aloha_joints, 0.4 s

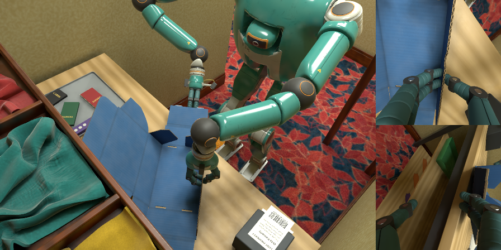R joints 83 58 -106 130 -13 -58 100, 425 -67 737, 64 46 -62, 51 36 78, 82, tips 0 -50 145, 12 49 146, -12 49 147. L joints 95 31 -48 40 65 -93 -28, 671 179 825, 0 0 -100, -62 79 0, 0, tips 0 15 143, 12 2 144, -12 1 144. Torso joints 416. Base. Camera 1060 456 1669, -48 -41 -77, -67 74 2
[1.654, 0.543, -0.835, 0.695, 1.129, -1.627, -0.483, 0.00, 0.000, 0.015, 0.143, 0.012, 0.002, 0.144, -0.012, 0.001, 0.144, 1.448, 1.006, -1.857, 2.272, -0.223, -1.017, 1.740, 0.65, 0.000, -0.050, 0.145, 0.012, 0.049, 0.146, -0.012, 0.049, 0.147, 0.416, 0.000, 0.000, 0.000]

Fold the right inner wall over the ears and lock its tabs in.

[1.647, 0.537, -0.837, 0.683, 1.129, -1.615, -0.489, 0.00, 0.000, -0.006, 0.133, 0.012, 0.018, 0.135, -0.012, 0.016, 0.136, 1.655, 1.034, -1.815, 2.349, 0.061, -1.020, 1.674, 0.65, 0.000, -0.050, 0.146, 0.012, 0.049, 0.147, -0.012, 0.049, 0.147, 0.415, 0.000, 0.000, 0.000]
